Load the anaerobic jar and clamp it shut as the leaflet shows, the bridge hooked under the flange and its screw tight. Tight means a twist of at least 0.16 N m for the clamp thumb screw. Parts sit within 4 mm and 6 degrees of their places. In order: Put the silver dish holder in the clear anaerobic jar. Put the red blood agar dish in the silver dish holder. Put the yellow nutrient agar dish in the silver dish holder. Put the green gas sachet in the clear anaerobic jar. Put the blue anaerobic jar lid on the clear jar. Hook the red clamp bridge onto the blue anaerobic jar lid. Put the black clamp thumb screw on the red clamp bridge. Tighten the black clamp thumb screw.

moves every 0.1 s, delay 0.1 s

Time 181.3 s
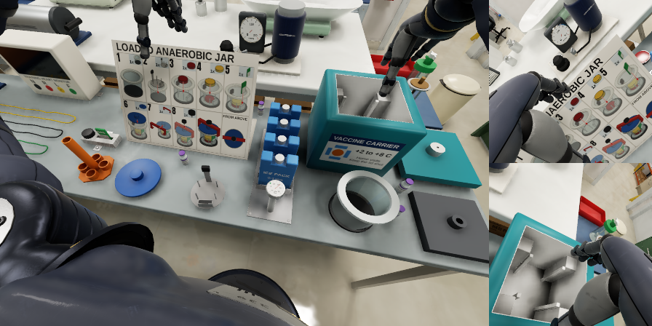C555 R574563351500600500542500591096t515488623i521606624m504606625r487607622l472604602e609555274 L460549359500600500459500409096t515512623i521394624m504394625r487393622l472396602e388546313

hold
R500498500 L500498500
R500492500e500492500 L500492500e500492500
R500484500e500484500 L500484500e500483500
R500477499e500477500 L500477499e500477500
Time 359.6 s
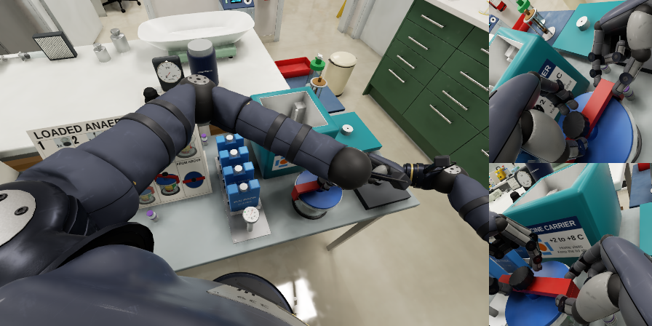C555 R573629328415547476472500596010t515528624i515562626m507545562r490543556l478542551e621588241 L555623323501600499483499401039t515480625i523427625m507427625r490460566l478462559e478569335

L500500499500464502500
L500499499500485501500
hold
Lt500496499i500502500m500503500
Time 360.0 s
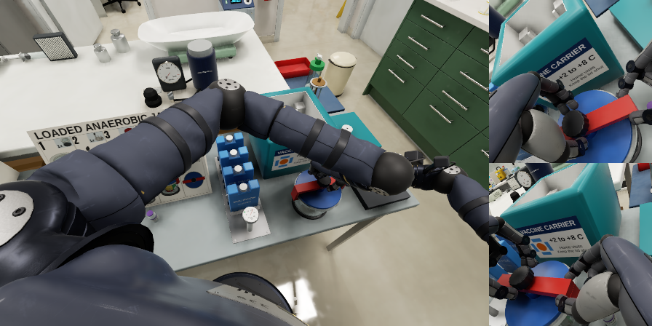C555 R573630328415547476472500596010t515528624i515562626m507545562r490543556l478542551e621588241 L554624323500600500535500406039t515480625i523427625m507427625r490460566l478462559e490567330

L500500500t500494499i500504500m500505500
Lt500495500
Lt500501500i500504500m500505500
Li500504500m499500500
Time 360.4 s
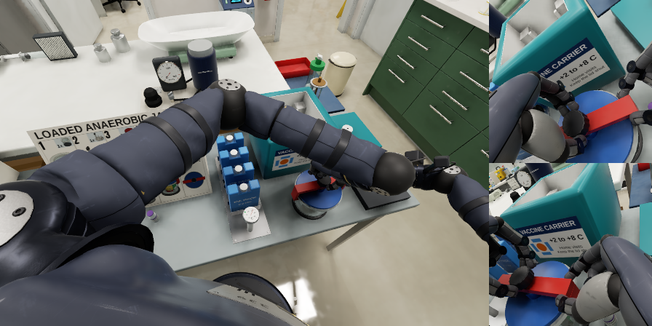C555 R573630328415547476473500596010t515528624i515562626m507545562r490543556l478542551e621588241 L555623323500600500535500406032t515477624i523430625m507430625r490460566l478462559e491567330

Li500504500m500499500
Lt500499500i500499500m500501500
Lt501492499i500501500m500504499r500500499
Lt501489498i500503499m500506498r500500497l501499498
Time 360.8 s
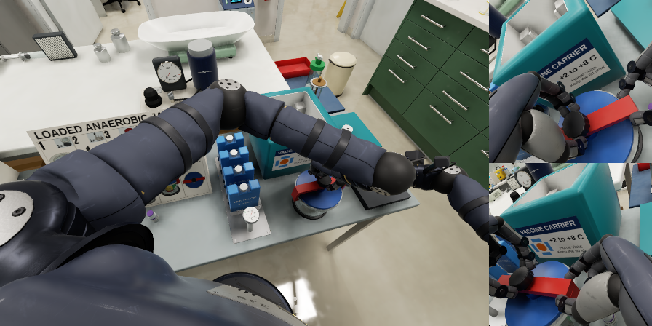C555 R573630328415547476472500596010t515528624i515562626m507545562r490543556l478542551e621588241 L555623323500600500535500406032t515478624i524432625m506432625r490460566l478462559e491566330

Lt501492499m500504499l501499497
L500500500500503500500t501491499i499505499m500505499r500500497e500492502
L500500500500521500500t501489498m500506498r500500497l501500498e490477510
L500500501500542500500i499505499r500500497l501500498e476471517
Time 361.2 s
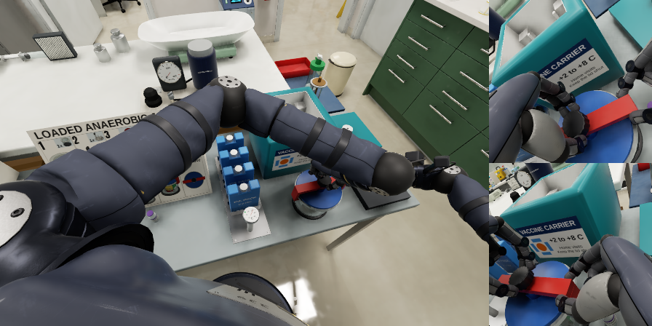C555 R573629328415547476473500596010t515528624i515562626m507545562r490543556l478542551e621588241 L555623323500600500534500406029t515477624i524432625m506432625r490460563l479461556e491565330

L499500501499553500500t500488497i500506498r500500497l500500498
L499500500499556500500t500487497m500506498r500499497l500500498
L499500500500557500500t500485496i499507498m499507497l500500498
L499500500500556500500t500484496m499508497r500499497l500499498
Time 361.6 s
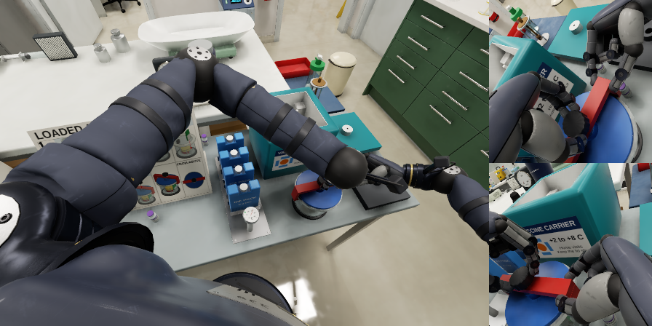C555 R574630328415547476473500596010t515528624i515562626m507545562r490543556l478542551e621588241 L555624323499600500455499411028t516476624i524432625m507433625r490459559l479461553e478556338

L500500500499555500500t500485496e458485510
L499500500499554500500i499508498r500499498l500499499
L499500500499545499500l500499499e482479502
L500500500499534499500
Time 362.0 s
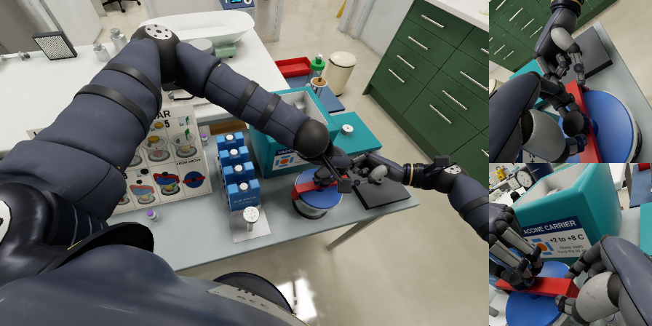C555 R573629328415547476472500596010t515528624i515562626m507545562r490543556l478542551e621588241 L554623323498600501405499470028t516475624i523432625m506433625r490458557l478459552e461549342

L500500501499528499500
L500500501499527500500
L500500501499526500500
L501500501500526500500e495521502
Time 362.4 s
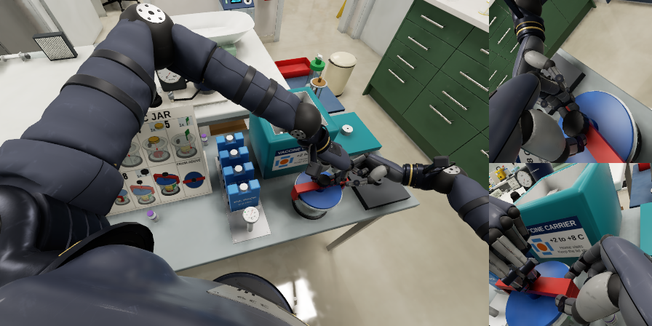C555 R573629328415547476472500596010t515528624i515562626m507545562r490543556l478542551e621588241 L554624323499600500401499512028t516475624i523432625m506433625r490458556l478459551e460541342

L500500500500527500500t499485496r500499499l500499500e492539502
L499500500500527500500e495545500
L500500500500532499500e504544497
L500500500500541500500e517538494
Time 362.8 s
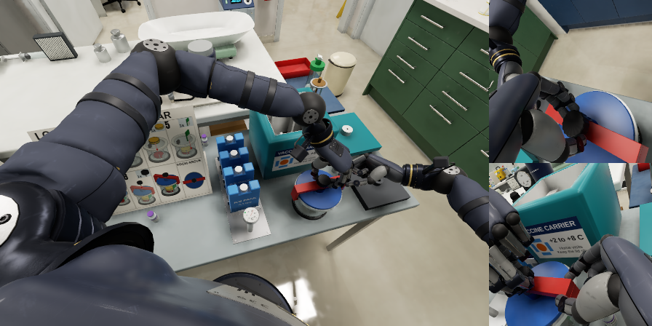C555 R573630328415547476473500596010t515528624i515562626m507545562r490543556l478542551e621588241 L555624323499600500413499549028t515475624i523432625m506433625r490457556l478458551e459554342

L500500500499549500500
L501500500499554500500
L501500499500556500500e553501485
L500500499501557500500
